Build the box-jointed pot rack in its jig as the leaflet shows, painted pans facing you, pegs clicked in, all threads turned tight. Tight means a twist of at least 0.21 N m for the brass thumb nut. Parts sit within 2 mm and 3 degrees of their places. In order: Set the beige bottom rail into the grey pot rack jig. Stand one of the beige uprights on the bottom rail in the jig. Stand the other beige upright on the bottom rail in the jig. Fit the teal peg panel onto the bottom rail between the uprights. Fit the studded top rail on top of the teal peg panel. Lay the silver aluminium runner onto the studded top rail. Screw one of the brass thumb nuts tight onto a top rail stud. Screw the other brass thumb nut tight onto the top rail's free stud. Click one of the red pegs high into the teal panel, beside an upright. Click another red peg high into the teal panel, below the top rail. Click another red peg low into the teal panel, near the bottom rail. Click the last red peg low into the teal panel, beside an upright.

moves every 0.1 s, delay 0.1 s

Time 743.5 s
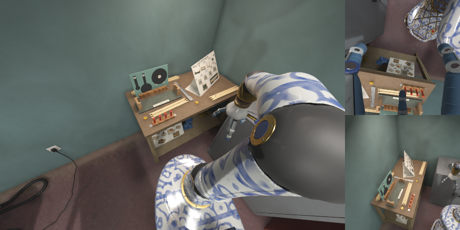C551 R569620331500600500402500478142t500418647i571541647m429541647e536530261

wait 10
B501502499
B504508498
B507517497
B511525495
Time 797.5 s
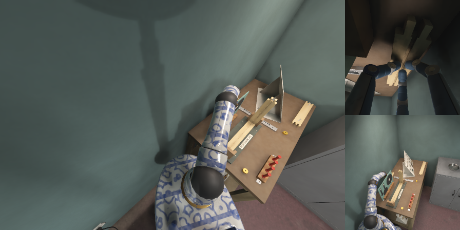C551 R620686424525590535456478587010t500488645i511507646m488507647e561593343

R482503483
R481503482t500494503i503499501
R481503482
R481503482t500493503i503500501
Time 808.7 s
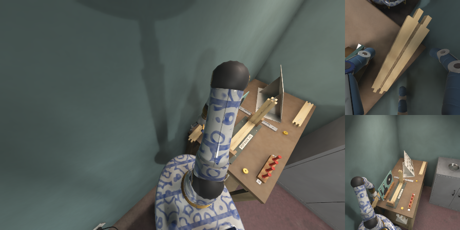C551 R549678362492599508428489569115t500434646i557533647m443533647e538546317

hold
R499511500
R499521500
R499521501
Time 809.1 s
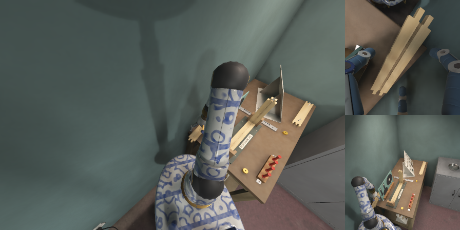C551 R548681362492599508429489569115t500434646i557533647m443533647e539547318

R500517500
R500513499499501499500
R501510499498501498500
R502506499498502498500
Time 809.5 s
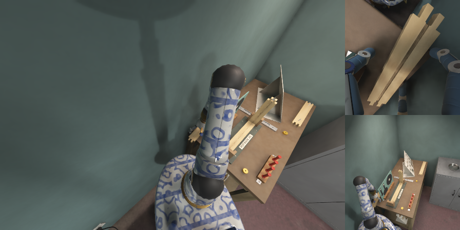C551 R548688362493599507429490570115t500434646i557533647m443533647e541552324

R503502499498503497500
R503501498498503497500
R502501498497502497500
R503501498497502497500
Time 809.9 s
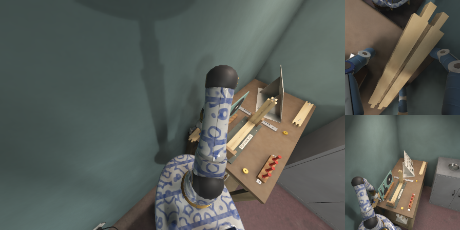C551 R550690361497600504431495572116t500434646i557533647m443534647e538554326

R502502498497502497500t500504500i497499500m502498500
R502501502i497498500
R502500506t500508501i492495501m508495501
R502500507500501500500t500511501i486492501m514492501
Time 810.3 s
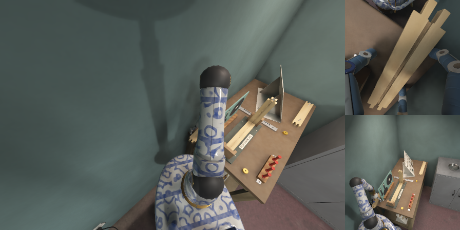C551 R551690361501600501433500574111t500437646i555532647m444532647e534555327

R501500507t500515500i481489500m519489500
Rt500497499i500500499m500500499
R500500501t500495499i504502499m497501499
Rt500496500
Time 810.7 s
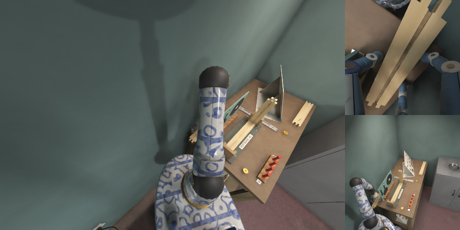C551 R551691364501600501433500574081t500449647i540523647m459524647e533556328

Rt500504500i498499500m503498500
Rt500506500i496498500
Rt500505500i496498500m504498500
Rt500505500i496498500m504498500
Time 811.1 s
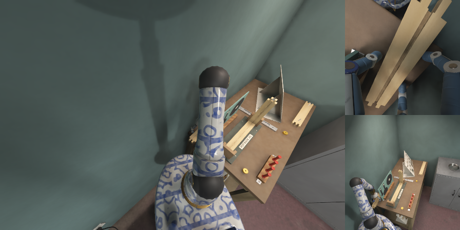C551 R551691364501600501433500574085t500448646i543525647m457525647e533556329

Rt500505500i496497500m504498500
Rt500505500i496497500m504497500
Rt500505500i496497500m504497500
Rt500499500i496498500m504497500
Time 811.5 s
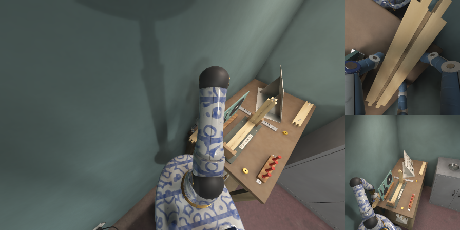C551 R551691364501600501433500574075t500453647i538522647m461523647e533556329

Rt500499500i495498500m504497500
Ri500501500m504497500
Ri501501500m505497500
Rm505497500
Rm505497500
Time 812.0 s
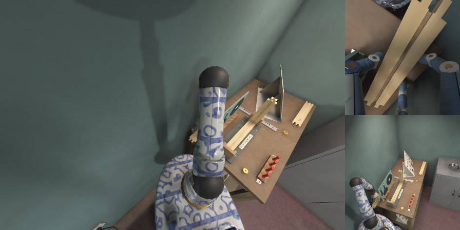C551 R551691364501600501433500574072t500452647i536522647m464521647e533556329

Ri501500500m505496500
Rm505496499
Rm502498499
Rt500507499i492495498m507495497
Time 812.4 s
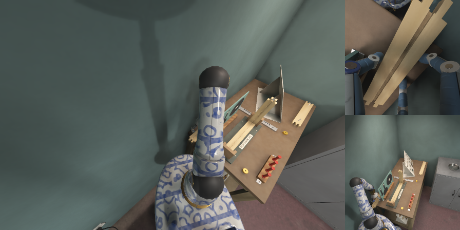C551 R551691364501600501433500574070t500451647i537522647m469520647e533556329

Rt500513498i485491496m513491495
Rt500517497i482489495m517488494
Rt500517497i488491497m513488495
R500495500t500520496i493491498m509487496
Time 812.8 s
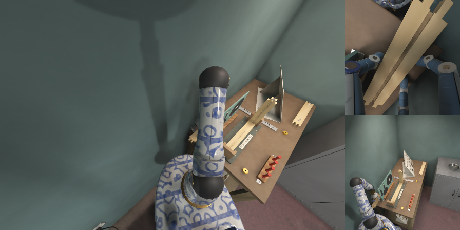C551 R551691364501600501433500574057t500452646i527519645m477518645e533556329

R500487500t500518497i497491499m506486497
R500480500i498490498m505485496
R501476500
R500480500i498489498m504483496
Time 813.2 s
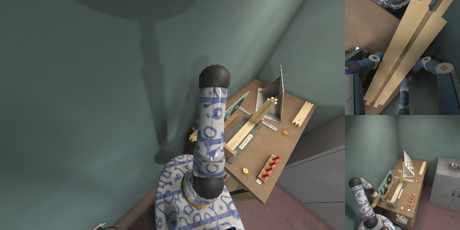C551 R551686364501600501433500574055t500452646i525518645m479518645e532553325

R500490500
hold
Ri500489499m503484496
hold
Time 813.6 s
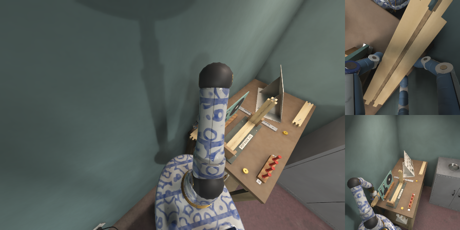C551 R551680364501600501433500574055t500451647i525517645m478516645e531550322

R497493496i501489498m502483496
R494480490501500501500
R490468485503500501500
R488460481503500501500i503489499m502485497
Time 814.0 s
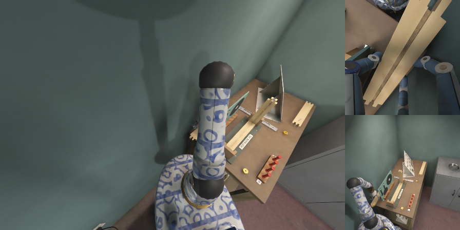C551 R550676362500600501433499575055t500451647i525516645m478516645e531547318

R487456481502500501500
R487454483502499501500
R487453487502499501500
R488452491501498500500
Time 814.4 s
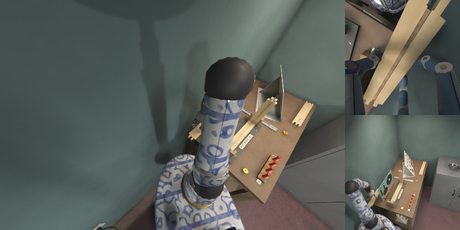C551 R544657354498600506433494574055t500450647i526515645m478515645e529535297

R491451493
R495450495499499500500
R502451495498499499500
R510452493496500499500
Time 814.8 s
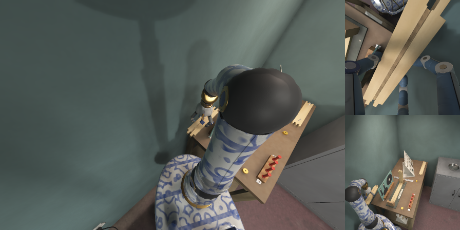C551 R540636351498600508432493573055t500450647i526515645m478515645e531530277

R515457493495502499500
R517466494495502499500
R512479496496501499500
R506491498
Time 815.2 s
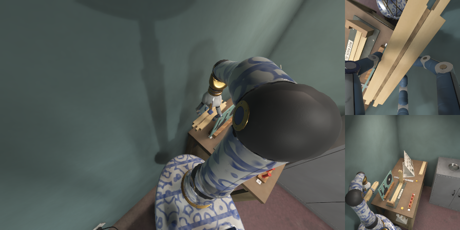C551 R546617348499600502433498574055t500450647i526515645m478515645e533529270

hold
hold
hold
B497499500
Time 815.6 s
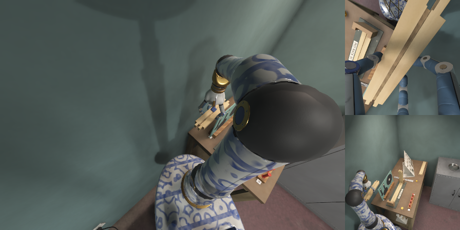C551 R547615347500600500433500574055t500450647i526515645m478515645e533529270

B490497500
B479494500
B468490500
B458487500
